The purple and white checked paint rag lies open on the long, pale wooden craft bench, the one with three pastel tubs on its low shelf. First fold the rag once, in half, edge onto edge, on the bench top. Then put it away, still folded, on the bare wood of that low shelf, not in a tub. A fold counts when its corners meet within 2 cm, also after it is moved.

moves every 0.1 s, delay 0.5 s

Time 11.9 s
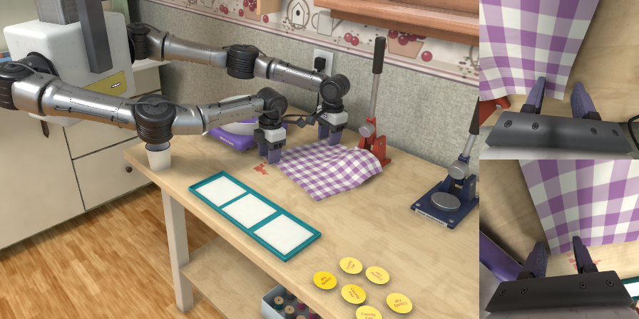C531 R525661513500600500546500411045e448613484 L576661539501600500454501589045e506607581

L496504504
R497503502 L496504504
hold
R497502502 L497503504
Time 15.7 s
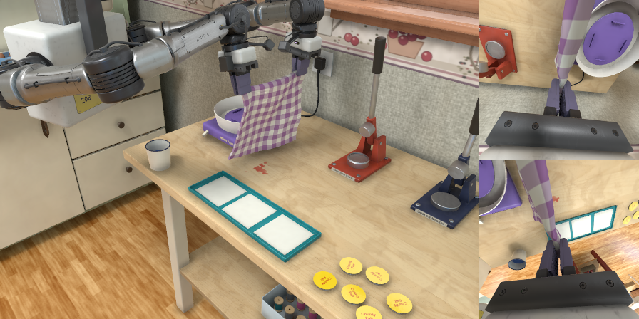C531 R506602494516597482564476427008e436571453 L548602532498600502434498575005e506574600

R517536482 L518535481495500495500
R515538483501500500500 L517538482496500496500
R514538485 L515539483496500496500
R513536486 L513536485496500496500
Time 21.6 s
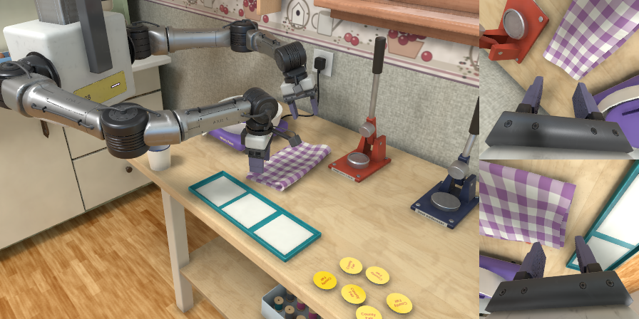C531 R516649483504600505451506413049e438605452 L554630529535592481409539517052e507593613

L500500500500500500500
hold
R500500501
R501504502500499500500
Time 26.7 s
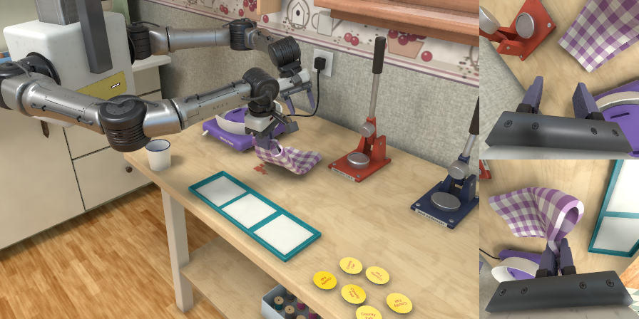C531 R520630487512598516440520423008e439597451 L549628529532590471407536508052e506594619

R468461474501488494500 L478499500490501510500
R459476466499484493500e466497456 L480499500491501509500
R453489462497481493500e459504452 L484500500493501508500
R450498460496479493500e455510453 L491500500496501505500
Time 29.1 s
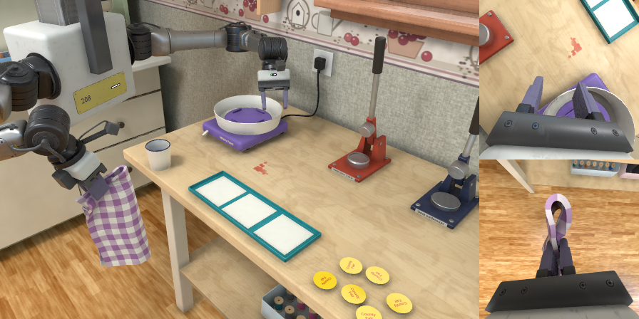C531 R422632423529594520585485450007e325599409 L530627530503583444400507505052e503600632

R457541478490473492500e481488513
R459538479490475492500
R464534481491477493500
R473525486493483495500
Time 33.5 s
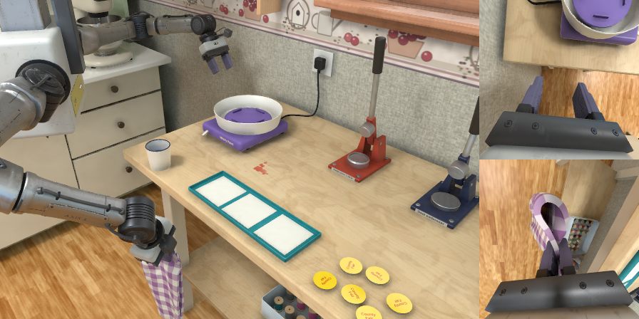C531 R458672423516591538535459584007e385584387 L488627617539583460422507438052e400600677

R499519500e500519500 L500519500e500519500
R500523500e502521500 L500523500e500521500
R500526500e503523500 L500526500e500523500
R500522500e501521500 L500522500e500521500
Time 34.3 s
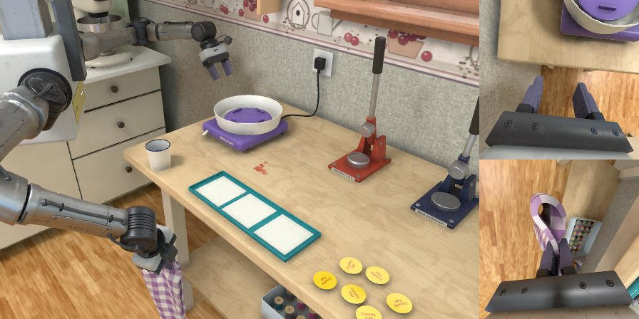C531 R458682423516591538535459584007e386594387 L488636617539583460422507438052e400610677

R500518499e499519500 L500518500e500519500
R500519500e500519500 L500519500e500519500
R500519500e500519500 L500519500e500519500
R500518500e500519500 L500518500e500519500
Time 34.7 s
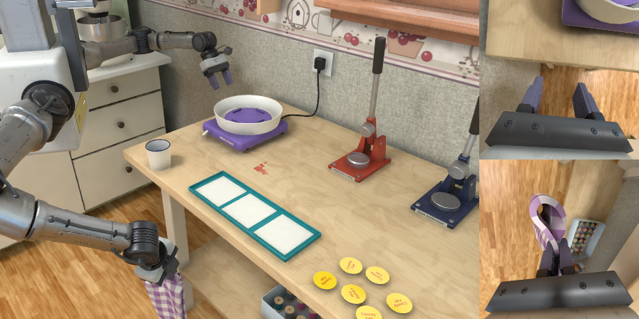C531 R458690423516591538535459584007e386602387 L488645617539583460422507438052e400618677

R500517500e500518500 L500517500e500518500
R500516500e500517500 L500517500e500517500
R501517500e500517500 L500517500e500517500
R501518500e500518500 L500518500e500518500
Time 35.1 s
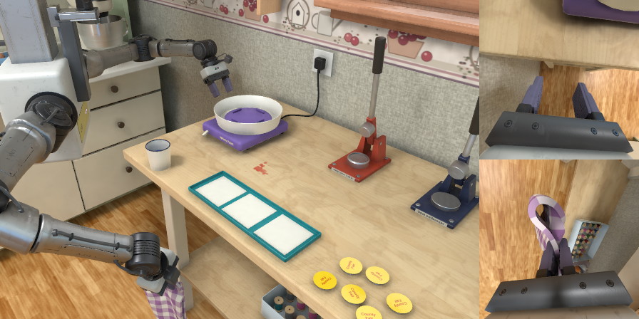C531 R458699423516591538535459584007e386610387 L488654617539583460422507438052e400626677

R500519500e500519500 L500519500e500519500
R500518500e499518500 L500518500e500518500
R500516500e498518500 L500516500e501518500
R500511500e497515500 L500511500e501515500
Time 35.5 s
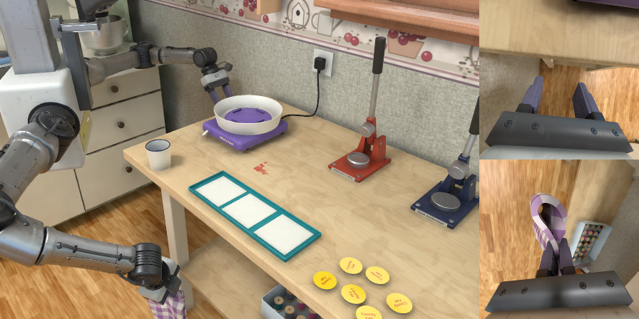C531 R458705423516591538535459584007e386617387 L488660617539583460422507438052e400633677

hold
hold
hold
hold
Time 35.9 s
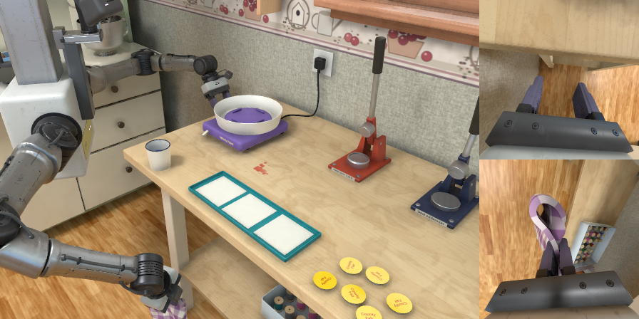C531 R458713423516591538535459584007e386625387 L488668617539583460422507438052e400641677

hold
hold
hold
hold
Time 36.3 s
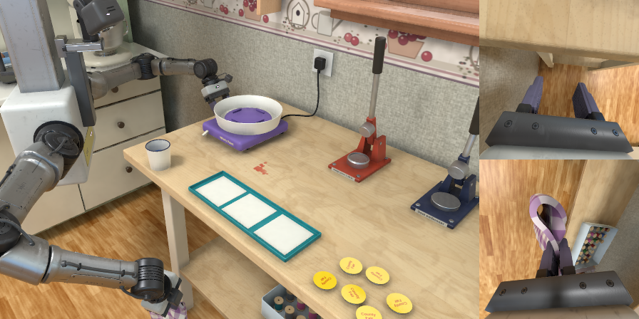C531 R458715423516591538535459584007e385627387 L488669617539583460422507438052e400643677

hold
hold
hold
hold
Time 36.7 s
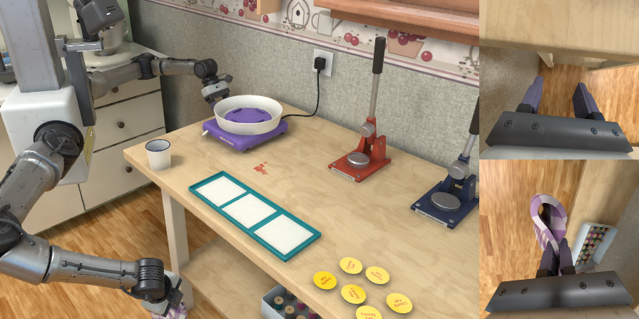C531 R458715423516591538535459584007e385627387 L488669617539583460422507438052e400643677

hold
hold
hold
hold
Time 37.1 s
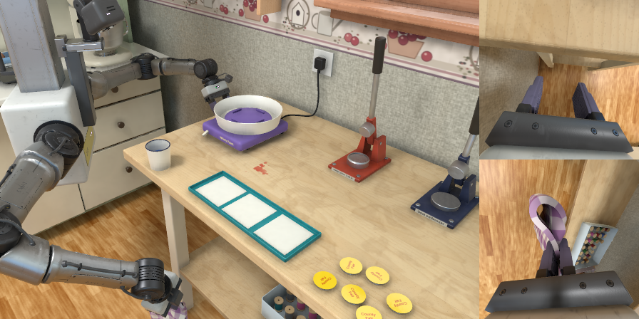C531 R458715423516591538535459584007e386627387 L488669617539583460422507438052e400643677

R499502508
R497504517501501500500
R495507533502502499500
R493509547502503499500
R491512558502503499500
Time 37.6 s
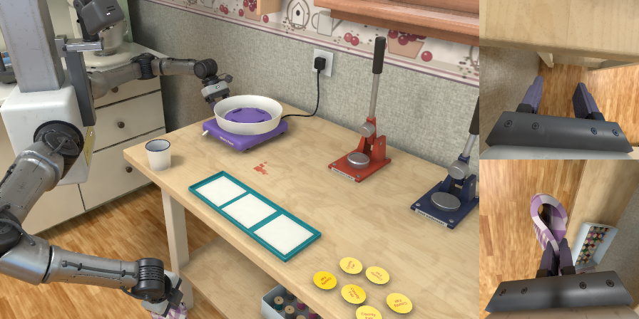C531 R458715423516591538535459584007e386627387 L488669617539583460422507438052e400643677

R491513563503504498500
R496512566506505496500
R503510567509506495500
R514508565512506492500
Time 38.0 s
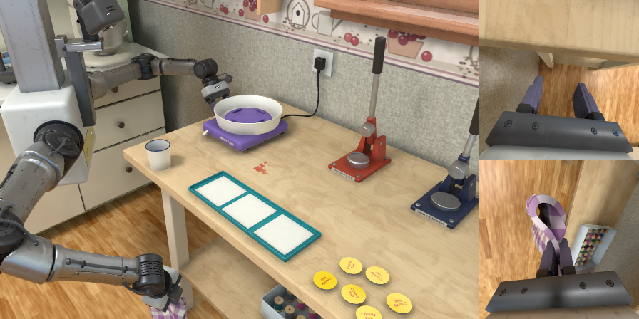C531 R457717432518590539537457583007e389628387 L488669617539583460422507438052e400643677

R524506563515507489500
R534503558518508487500
R541501553520509485500
R547499549522510484500
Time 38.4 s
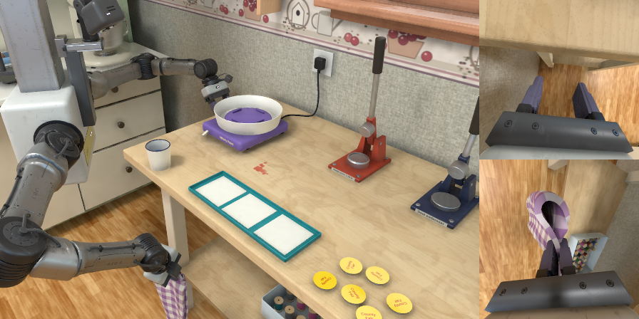C531 R455722459524587543540451577007e400639389 L488669617539583460422507438052e400643677

R551497547523510483500
R553496545524510482500
R554496543523511482500
R554498540520512484500
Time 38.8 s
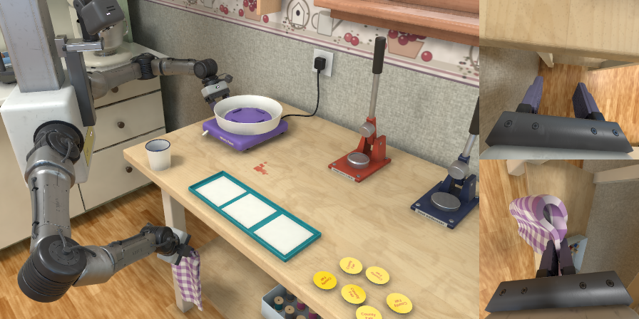C531 R468724487544568559536426557007e413657395 L488669618539583460422507438052e400643677

R555499537516512486500
R558500534511513489500
R560500532507514492500
R561501531504513495500
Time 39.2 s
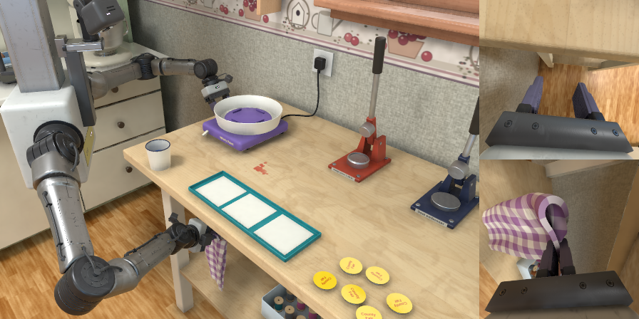C531 R490723506565533568521405525007e415687409 L488669617539583460422507438052e400643677

R561503530503511497500
R562504528501508498500
R561506527500505500500
R560507525
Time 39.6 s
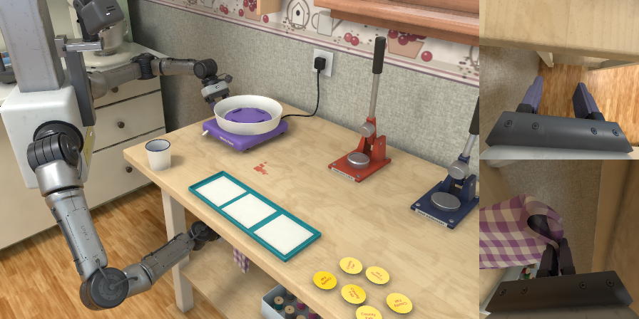C531 R513722521580510560507400506007e417712438 L488669618539583460422507438052e400643677

R556508522499502501500
R530515511497501503500
R496526495496500506500 L500500500
R472533479495501508500
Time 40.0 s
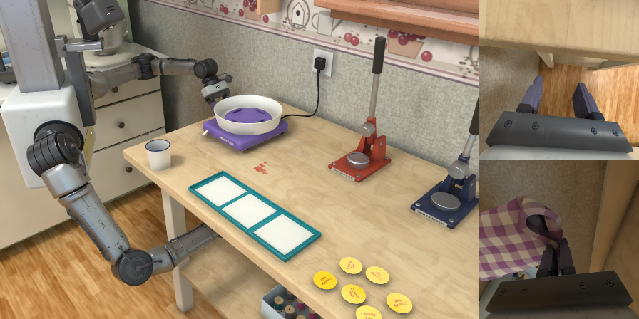C531 R538724534586506551505400503007e430715466 L488669618539583460422507438052e400643677

R462531475495501509500
R461527479494500510500
R464526483494500510500
R466525484494500510500
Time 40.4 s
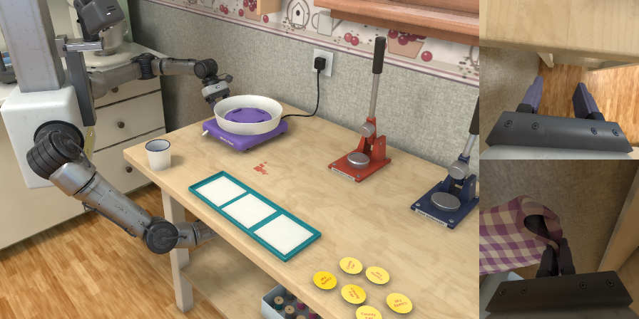C531 R552728541586509550508400505007e439709479 L488669618539583460422507438052e400643677

R464527483493500512500
R463528480492500513500
R464530478492500513500
R466531479492500513500
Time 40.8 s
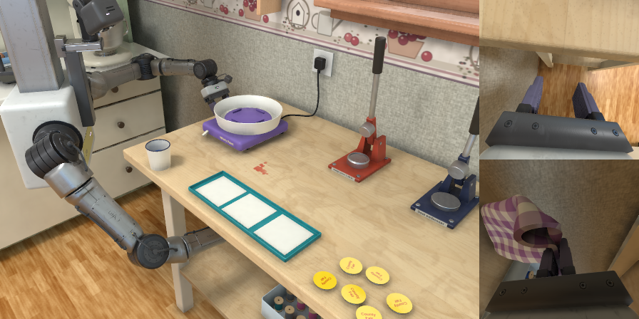C531 R536740532584524548521403512007e433711460 L487670617539583460422507438052e400643677

R467532481492500514500
R468533482492500514500
R469533481492499513500
R468534480492499514500
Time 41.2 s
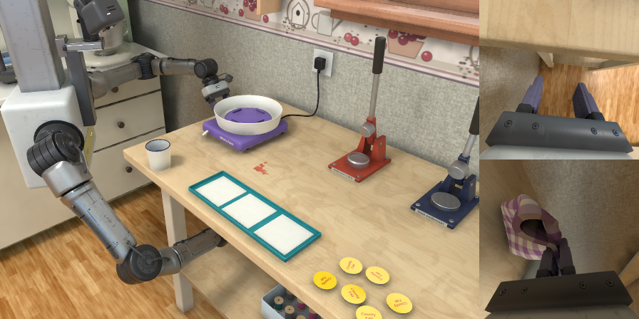C531 R519753524578544544539410522007e430708446 L488669617539583460422507438052e400643677

R468533480492500514500
R469532482493500512500
R471530483494500510500
R476525486495500508500
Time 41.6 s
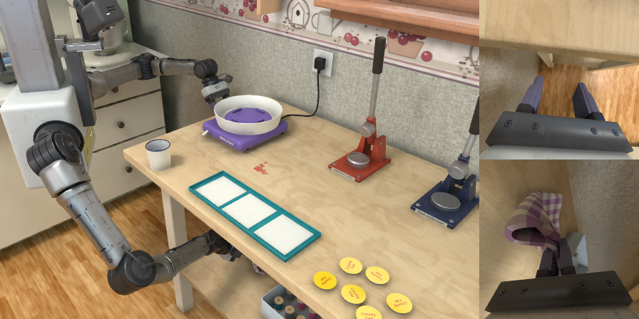C531 R505767516567563539555422531007e429705438 L488669618539583460422507438052e400643677

R482517490496500506500
R491509494
R497504497
hold
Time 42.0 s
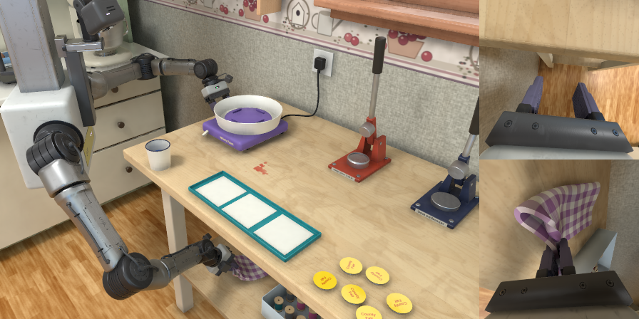C531 R494778509557576533566435538007e427704435 L488669617539583460422507438052e400643677

R500500501500500501500
hold
hold
R500500500500500500538
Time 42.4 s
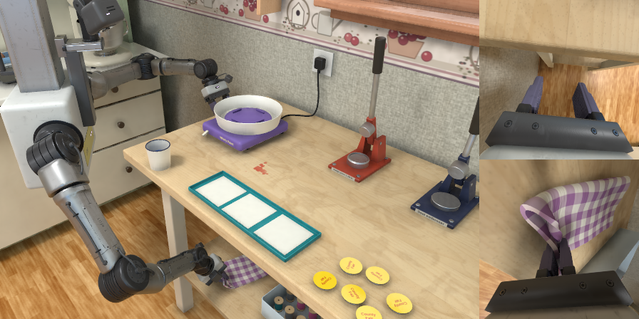C531 R487785505551581529570441540007e425704434 L488669617539583460422507438052e400643677

hold
hold
hold
hold
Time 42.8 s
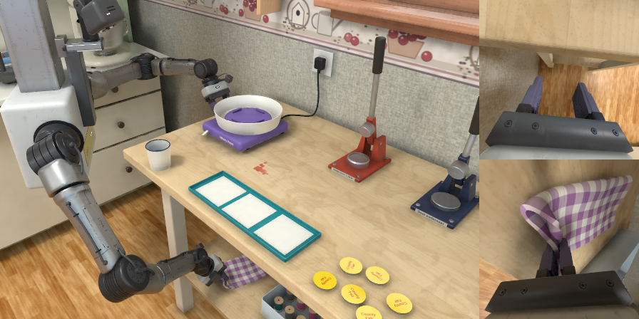C531 R487785506551581529570441540007e426704434 L488669617539583460422507438052e400643677

hold
hold
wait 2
R497495498
R493488496e500492489
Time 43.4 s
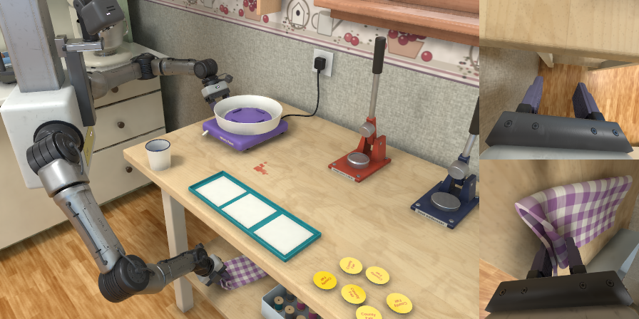C531 R487785506551581529570441540040e426704434 L488669617539583460422507438052e400643677

R487477489
R482465483500500499500
R480457475501500498500
R482454469502500496500
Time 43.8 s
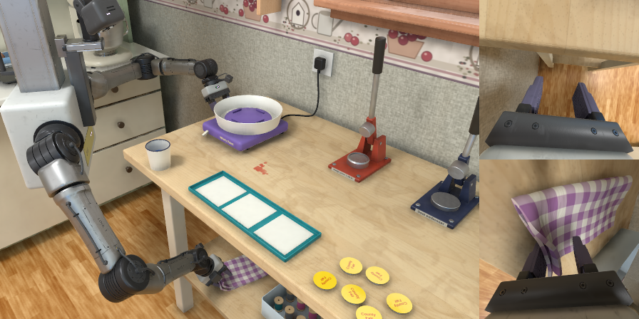C531 R487784506551581529570441540045e426704433 L488669617539583460422507438052e400643677

R486454466503500495500
R488457466503500495500
R492466473503500496500
R495477482
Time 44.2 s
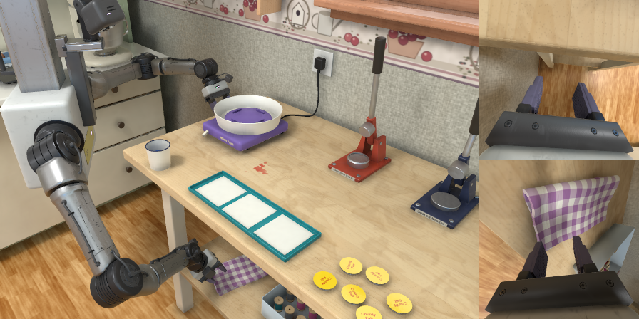C531 R479769498553580530569439540045e422696421 L488669617539583460422507438052e400643677

R498488491501500499500
R500496497
hold
R500500500
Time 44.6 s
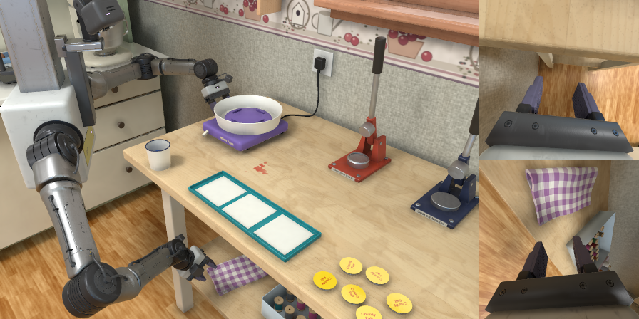C531 R474753485558575533565434537045e415682406 L488669617539583460422507438052e400643677

hold
hold
hold
hold
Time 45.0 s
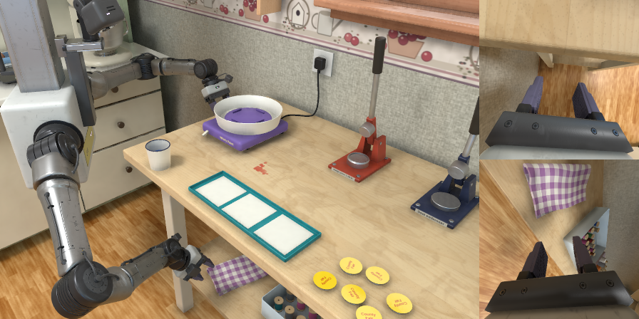C531 R474751484558575533565433537045e414679404 L488669618539583460422507438052e400643677

hold
hold
hold
hold
hold
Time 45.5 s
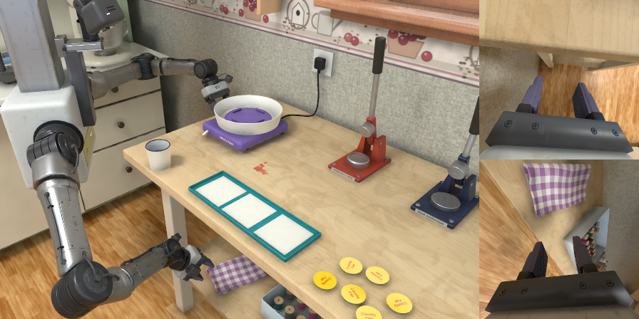C531 R474751483558575533565433537045e414679404 L488669617539583460422507438052e400643677

hold
hold
hold
hold
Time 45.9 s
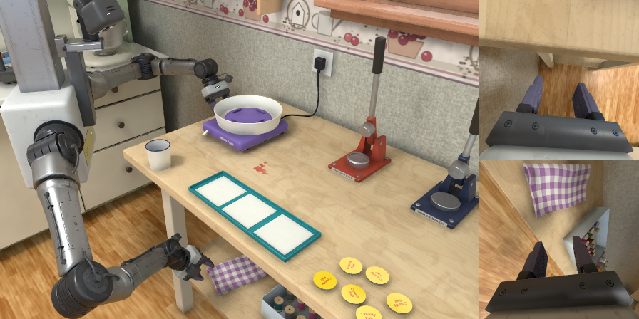C531 R474751483558575533565433537045e414679404 L488669617539583460422507438052e400643677

hold
hold
hold
hold
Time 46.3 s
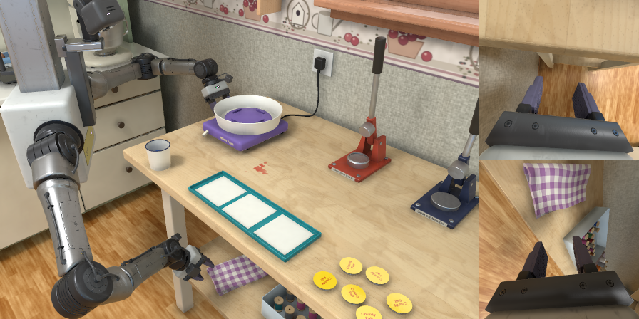C531 R474751483558575533565433537045e414679404 L488669617539583460422507438052e400643677

done
